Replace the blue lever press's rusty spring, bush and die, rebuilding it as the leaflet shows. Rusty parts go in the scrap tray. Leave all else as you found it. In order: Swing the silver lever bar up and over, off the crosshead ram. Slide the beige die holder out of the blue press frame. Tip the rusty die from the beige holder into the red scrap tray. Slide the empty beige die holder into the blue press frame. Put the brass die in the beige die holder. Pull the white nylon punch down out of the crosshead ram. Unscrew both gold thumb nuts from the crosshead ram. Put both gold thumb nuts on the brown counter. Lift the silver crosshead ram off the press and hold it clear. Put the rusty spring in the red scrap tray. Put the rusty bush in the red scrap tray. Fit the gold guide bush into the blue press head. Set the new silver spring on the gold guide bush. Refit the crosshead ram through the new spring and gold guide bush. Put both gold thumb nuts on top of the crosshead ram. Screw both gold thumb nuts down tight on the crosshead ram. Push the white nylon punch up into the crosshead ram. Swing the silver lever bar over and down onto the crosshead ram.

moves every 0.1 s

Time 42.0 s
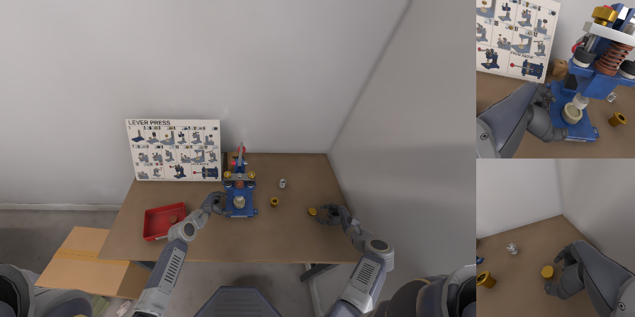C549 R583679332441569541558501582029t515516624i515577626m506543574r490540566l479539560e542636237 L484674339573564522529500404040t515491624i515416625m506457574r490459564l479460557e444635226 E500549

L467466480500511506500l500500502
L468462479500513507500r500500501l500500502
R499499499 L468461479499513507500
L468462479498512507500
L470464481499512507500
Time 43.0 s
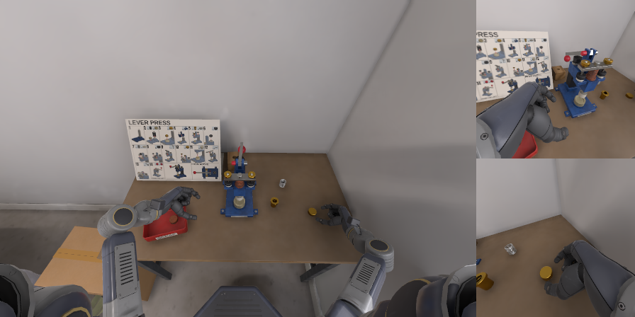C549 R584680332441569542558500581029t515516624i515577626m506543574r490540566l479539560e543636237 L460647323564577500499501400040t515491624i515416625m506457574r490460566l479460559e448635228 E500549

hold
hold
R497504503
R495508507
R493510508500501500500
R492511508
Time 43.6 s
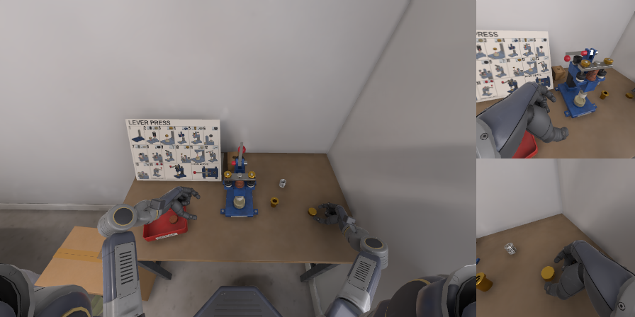C549 R582683334441569542558500581029t515516624i515577626m506543574r490540566l479539560e543636237 L460647323564577500499500400040t515491624i515416625m506457574r490460566l479460559e448635228 E500549

R491510506
R493508505
R496505502
R498501500
hold
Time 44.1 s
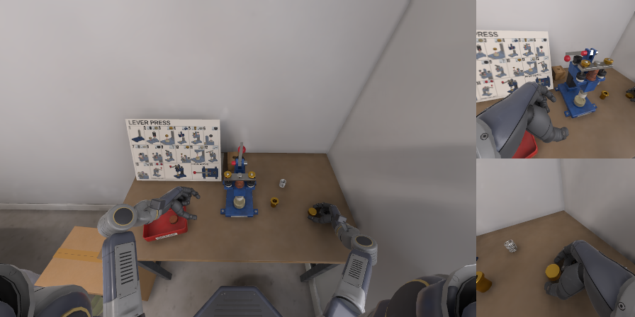C549 R579686337442569542559500581029t515516624i515577626m506543574r490540566l479539560e544636237 L460647323564577500499501400040t515491624i515416625m506457574r490460566l479460559e448635228 E500549

hold
Rt500504500i500495500
Rt500512500i500487500
Rt500512500i500487500
Rt500509500i500493499
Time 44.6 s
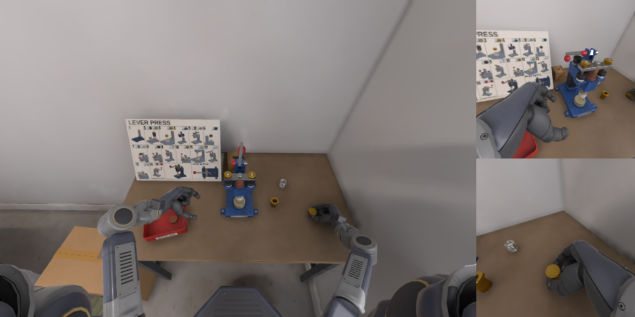C549 R579686337442569542559500581016t515524625i515568626m506543574r490540566l479539560e544636237 L460647323564577500499501400040t515491624i515416625m506457574r490460566l479460559e448635228 E500549

Rt500501500i500496499
Rt501505498i501491497m500500499r500500499l500500499
Rt501510497i502486497m500500497r500500497l501500497
Rt501513496i502486496
Rt501514497m500500497r500500497l501501497
Rm500500497r500500497l501500497
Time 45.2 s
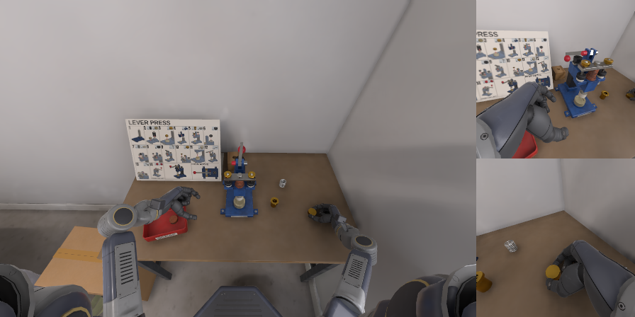C549 R579686337442569542559500581016t515524624i515566625m506543572r490540563l479539557e544636237 L460647323564577500499500400040t515491624i515416625m506457574r490460566l479460559e448635228 E500549

Rm500500497l500500498
Rm500500497r500500497l500500498
hold
Rm500500497r500501497l500501498
R500498499
R500490499m500500497l500501498
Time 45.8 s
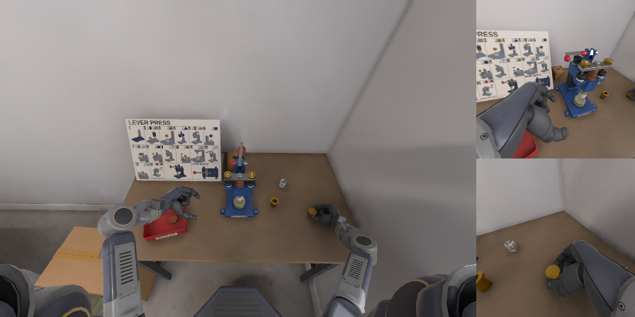C549 R579686337442569542559500581016t515524624i515566625m506544566r490541558l479540553e544636237 L460647323564577500499501400040t515491624i515416625m506457574r490460566l479460559e448635228 E500549

R498480500r499501499
R488472500500498500500
R476469500500497500500i502487497m500501499r500501499l500501499
R463476501500496500500e488497488
R454486502500494500500
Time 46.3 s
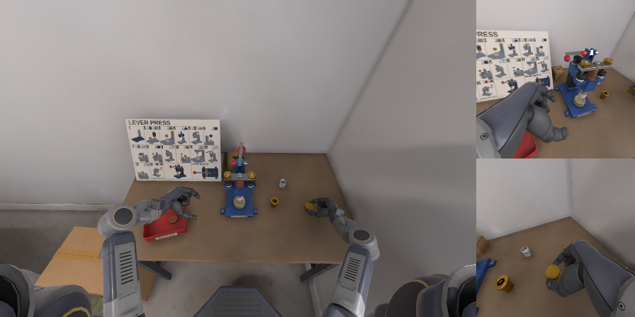C549 R569674337440570540555500583016t515524624i515567626m506544563r490542556l478542551e540635232 L460647323564577500499501400040t515491624i515416625m506457574r490460566l479460559e448635228 E500549

R451491502500494500500m500501499r499502499
R450493502500494500500
R450496502500494501500
R450499502501494501500
R450502501501494500500
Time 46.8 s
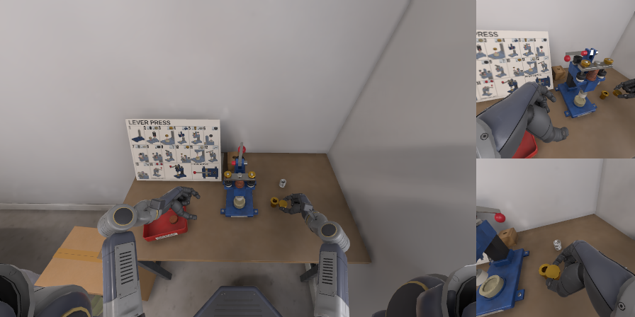C549 R542671338436569533546500589016t515524624i515567626m506545562r489543556l478542551e537633225 L460647323564577500499501400040t515491624i515416625m506457574r490460566l479460559e448635228 E500549

R450504501500494500500
R451505502500494500500
R453505503500494500500
R458504504500496500500e504502505
R463502506501498500500
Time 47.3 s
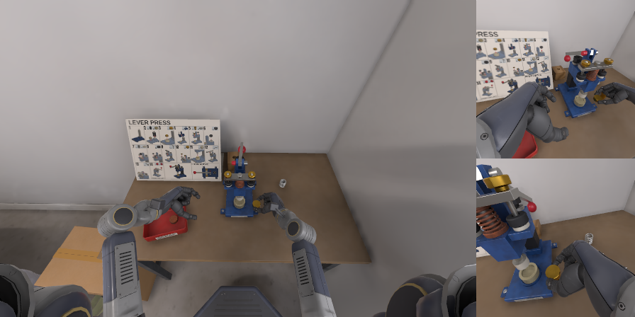C549 R516674340433570526536500593016t515524624i515567626m506545562r489543556l478542551e540634224 L460647323564577500499501400040t515491624i515416625m506457574r490460566l479460559e448635228 E500549

R468500508
R471499509
R476500509
R481499507
R489499503
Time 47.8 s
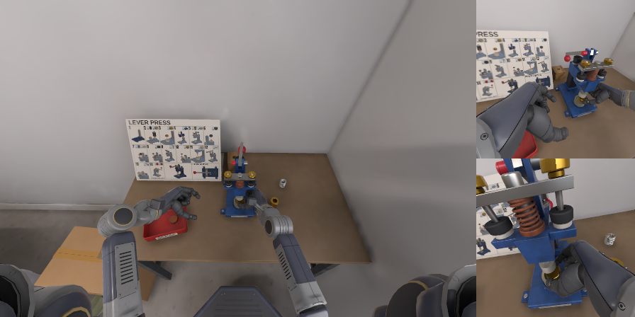C549 R501674345433570526536500593016t515524624i515567626m506545562r489543556l478542551e544636230 L460647323564577500499501400040t515491624i515416625m506457574r490460566l479460559e448635228 E500549

hold
hold
hold
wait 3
R501499500
hold
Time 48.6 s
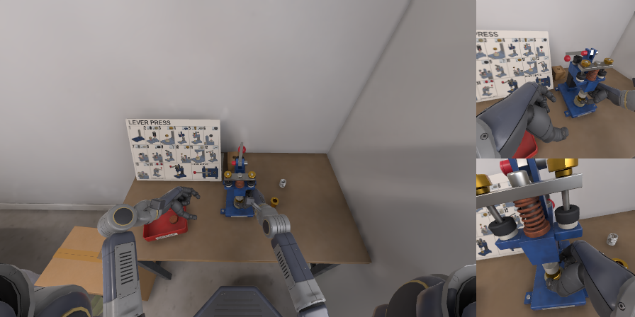C549 R500674345433570526536500593016t515524624i515567626m506545562r489543556l478542551e545636231 L460647323564577500499500400040t515491624i515416625m506457574r490460566l479460559e448635228 E500549

hold
R500499499
hold
R500499499499500500500
R501501500498500501500
R501503501497500501500
R501504500
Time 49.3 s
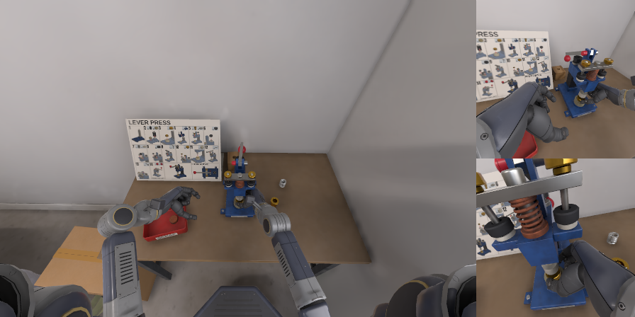C549 R500675345432570524536503593016t515524624i515567626m506545562r489543556l478542551e546636233 L460647323564577500499501400040t515491624i515416625m506457574r490460566l479460559e448635228 E500549

R501504500
R500503499
hold
hold
R500502499
Rt501510498i501491498
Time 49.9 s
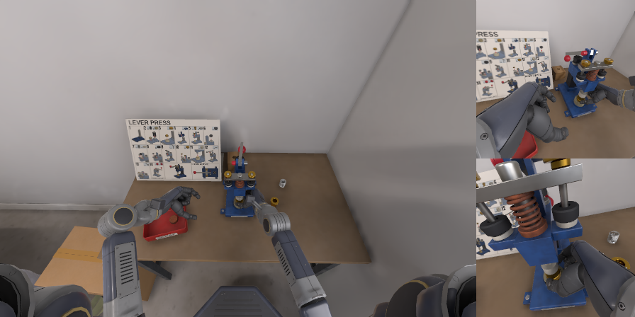C549 R500676346432570524536503593017t515524624i516566626m506545562r489543556l478542551e547636233 L460647323564577500499501400040t515491624i515416625m506457574r490460566l479460559e448635228 E500549

Rt500503499i500497499
Rt500499500i500501500
Rt500498500i500503500
Rt500498500i500504500
Rt500497500i500505500
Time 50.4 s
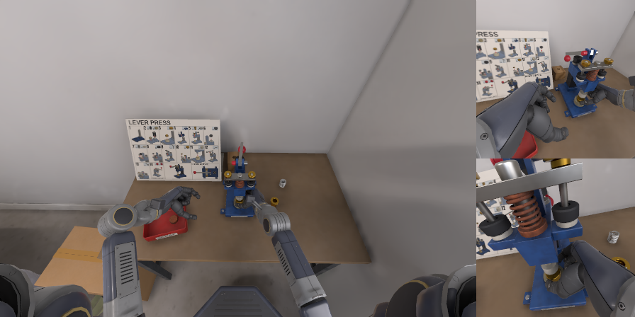C549 R500676346432570524536503593021t515521624i516567625m506545562r489543556l478542551e547636233 L460647323564577500499501400040t515491624i515416625m506457574r490460566l479460559e448635228 E500549

Rt500495500i499510500m500499505r500498504l500498504
Rt500498500i498511500m500498507r500499503l500499503
Rm500498507r500498507l501498506
Ri499501500m500500506r500499504l501500503
Ri500498500m500500505r500500504l500500503
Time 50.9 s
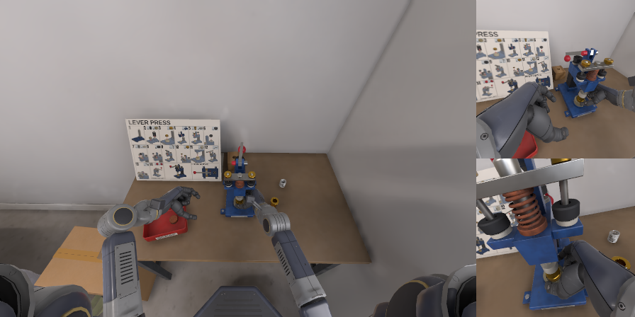C549 R500676345432570524536503593027t515518624i515578625m506543572r490541562l478540556e547636233 L460647323564577500499501400040t515491624i515416625m506457574r490460566l479460559e448635228 E500549

Rr500500502l500500502
Ri500498500r500500502
Rr500500502
Rl501500501
Rr500499501
R500499499500499501500
R500495499501497505500
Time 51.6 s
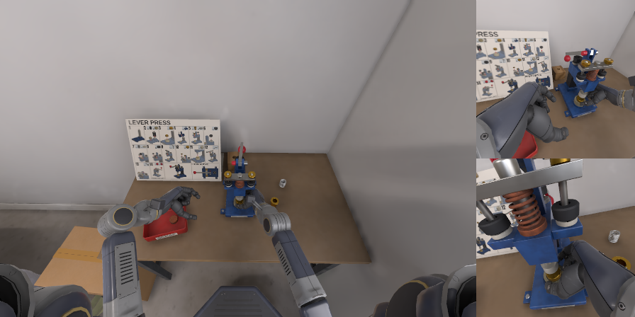C549 R500676345431569523535504594026t515518624i515575625m506543574r490540566l479540559e547636233 L460647323564577500499501400040t515491624i515416625m506457574r490460566l479460559e448635228 E500549

R501491498503495509500l500499501
R502488498505494511500
R502487499506494512500
R502488500506494512500
R502489500505494511500
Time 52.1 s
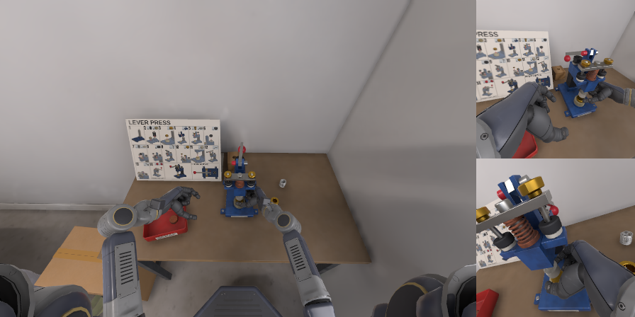C549 R500669345416551520524501597026t515518624i515575625m506543574r490540566l478539560e546636232 L460647323564577500499501400040t515491624i515416625m506457574r490460566l479460559e448635228 E500549

R501492500503496507500
hold
hold
hold
R501500498t500508500i500492500
R501500498501501501500t500512500i500489500
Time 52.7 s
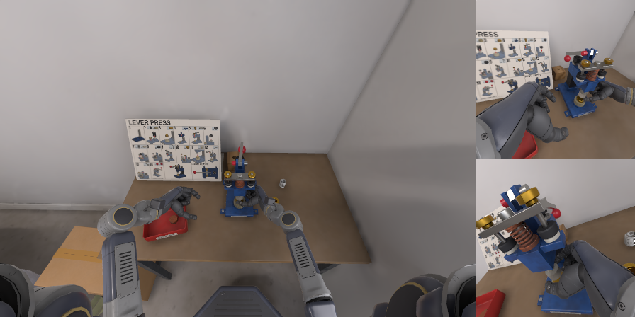C549 R500668345414547519521501598026t515518624i515575625m506543574r490540566l478539560e547636233 L460647323564577500499501400040t515491624i515416625m506457574r490460566l479460559e448635228 E500549

Rt500512500i500489500
R500500499500500500500t501505499i501495499l501501499
Rt502514495i503485495m500500497r500500497l501501498
Rt502524491i504475491l501500497
Rt502525491i504474491m500500497r500500497l501500497
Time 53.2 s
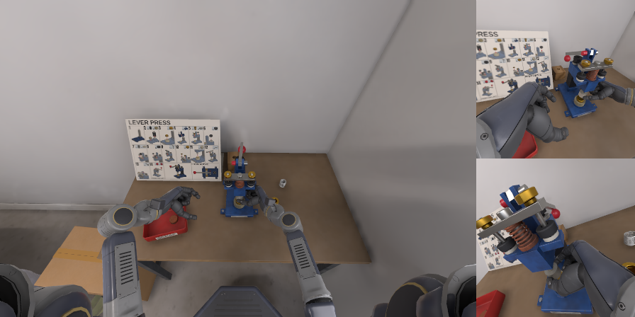C549 R500668345414547519522500598013t515527624i515568625m506543572r490540564l479539558e546636233 L460647323564577500499500400040t515491624i515416625m506457574r490460566l479460559e448635228 E500549

Rt502527491i504473490m500500497r500500497
R500502498m500500497r500500497l500500498
R500506499m500500497r500500497l500500498
R500509499m500500497r500501497l500500498
R500510499
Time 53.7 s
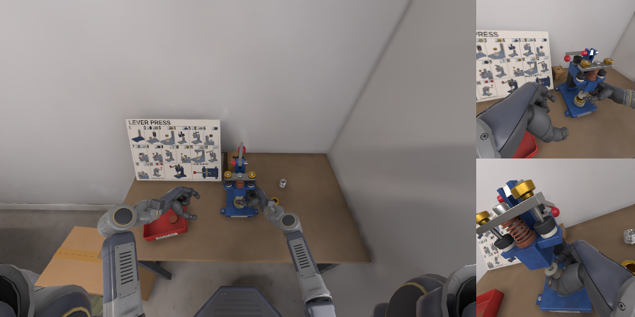C549 R500670345414547519522500598013t515527624i515568625m507543567r490540559l479539554e547636233 L460647323564577500499501400040t515491624i515416625m506457574r490460566l479460559e448635228 E500549

R500508499m500500497r500501498l500501498
R501507499
R501504499
Rm500501498r500501498l500501499
hold
hold
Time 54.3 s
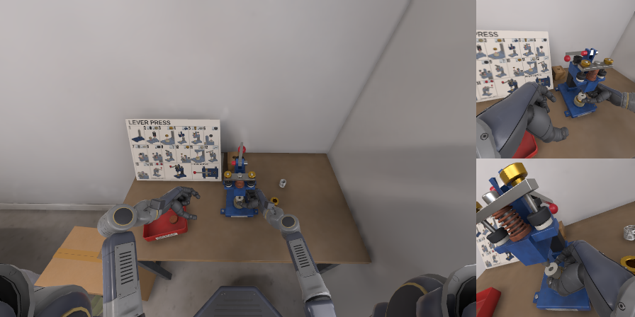C549 R500673345414547519522500598013t515527624i515568625m507544563r490542556l478541552e547636234 L460647323564577500499501400040t515491624i515416625m506457574r490460566l479460559e448635228 E500549

Rt501514496i502486496 L505496506499503495500t500492500i500509500
Rt500501500i500499500m500499501r500499501 L510491513498505489500t500489500i500512500
Rt500498500i500501500 L513488517497506485500t500494500i500503500
Rt500498500i500503500r500500501 L515487518497507484500t500494499i501506499m500500499
Rt500497500i500503500 L516487519497508483500t500499500i500503500m500499500
